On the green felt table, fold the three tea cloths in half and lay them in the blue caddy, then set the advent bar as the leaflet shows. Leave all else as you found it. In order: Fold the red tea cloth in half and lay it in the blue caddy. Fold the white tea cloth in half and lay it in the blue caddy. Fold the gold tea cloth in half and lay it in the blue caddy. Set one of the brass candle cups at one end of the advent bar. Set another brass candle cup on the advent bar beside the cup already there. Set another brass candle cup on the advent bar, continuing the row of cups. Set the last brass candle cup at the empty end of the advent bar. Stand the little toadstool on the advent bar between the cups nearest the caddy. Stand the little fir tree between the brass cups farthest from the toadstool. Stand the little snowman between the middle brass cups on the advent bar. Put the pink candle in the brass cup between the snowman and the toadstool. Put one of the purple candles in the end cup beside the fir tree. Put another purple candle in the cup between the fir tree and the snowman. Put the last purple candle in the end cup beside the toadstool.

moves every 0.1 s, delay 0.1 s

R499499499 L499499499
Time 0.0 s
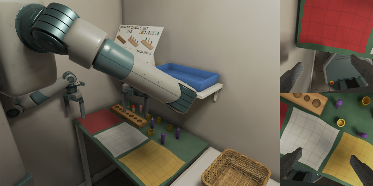C524 R494627464500600500586500449128e535564390 L393652503500600500586500449128e326612458

R498499500 L500499500
R497500500500498500496 L500499501500498500496
R495502502500496500500 L502500503500496500500
R493504504501494500496 L503500504501494500496
R490506507501491500500 L506500506501491500500
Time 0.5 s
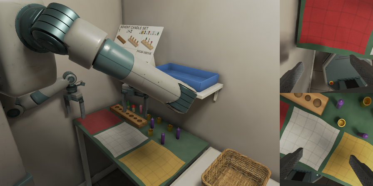C524 R493627464500600500587500451124e534564390 L393652503500600500587500451124e327612458

R486508509501488500493 L508500509501488500493
R483510512501485500500 L510500511501485500500
R480512514501483500494 L512500513501483500494
R478514515502481500500 L513501514502481500500
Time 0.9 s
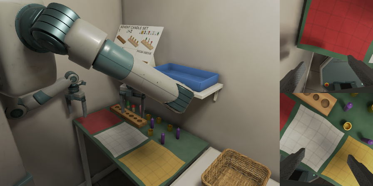C524 R489630467500600501592501462113e533566394 L396653506500600501592501462113e331613458

R476514516502480500493 L514501515502480500493
R476515516502479500500 L514500516502479500500
R476515516502479500494 L514500516502479500494
R476515516502479500500 L514500516502479500500
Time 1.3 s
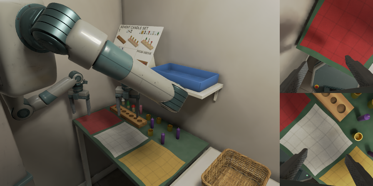C524 R482635473499600502599501484100e529569400 L401653511499600502599501484100e340613457

R476515516502479500494 L515500516502479500494
R475515517502479500500 L515500516502479500500
R476515516502479500493 L515501515502480500493
R476514517502480500500 L514500516502480500500
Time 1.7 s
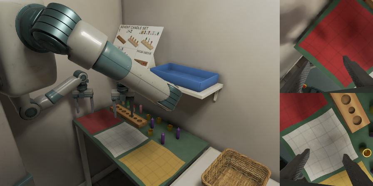C524 R475640478498600504600501508088e525571407 L406653516498600504600501508088e350613457

R476514516502480500494 L514500516502479500494
R476515516502479500500 L514500516502479500500
R476515516502479500493 L514500516502479500493
R476515516502479500500 L514501515502480500500
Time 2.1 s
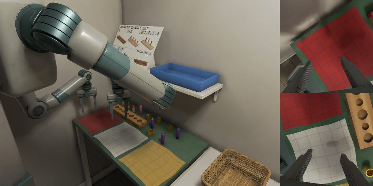C524 R467645484497600505595501531075e521573414 L411654522497600505595501532075e359611458

R477514516502480500496 L514500515502480500496
R478513515502481500500 L513500514502481501500
R480512513501483500497 L512500513502482500497
R483510511501485500500 L510500511502485500500
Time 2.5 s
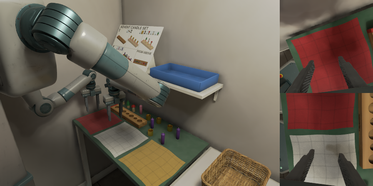C524 R460650490496600506585500553064e516575421 L416654527496600506585501553064e368609459

R485508509501488501500 L508500508501488500500
R489506506501491500500 L506499506501491500500e508496508
R492504504501494500500 L503499504501494500500e501497510
L502499502e497499509
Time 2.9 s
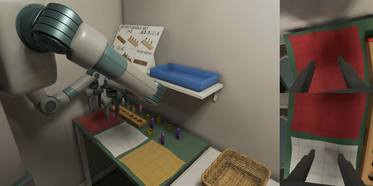C524 R455654493494600506576500565061e513575425 L419655530494600506576500565061e373607460

L500499501
R498499500500499500500 L499499500500499500500
hold
hold
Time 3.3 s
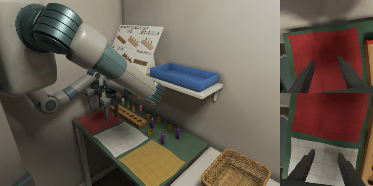C524 R454655494494600507574500567061e512575426 L420655531494600507574500567061e372607462

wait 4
R499499499 L499498499
hold
hold
hold
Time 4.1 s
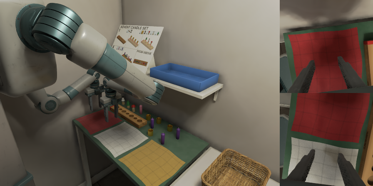C524 R454654494494600506574500568061e512575426 L420654531494600506573500568061e373607462

R496502501 L497503501
R492507505 L495508503
R486514511e485504512 L491515507
R481520515e479507516 L488521510
R477524519 L485525512
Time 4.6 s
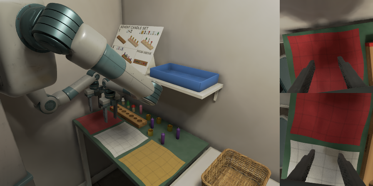C524 R451657496494600506574500568061e510576428 L418657532494600506573500568061e372608462

R476526520 L484527513
R476526520 L484526513
R477525519 L485525512
R481521515 L489521509
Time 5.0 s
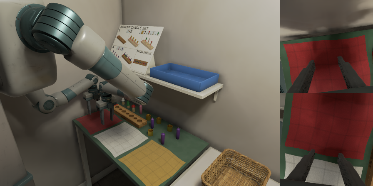C524 R444666503494600506574500568061e501580434 L414666537494600506573500568061e368608464

R485515511 L491516507
R491508506
hold
hold
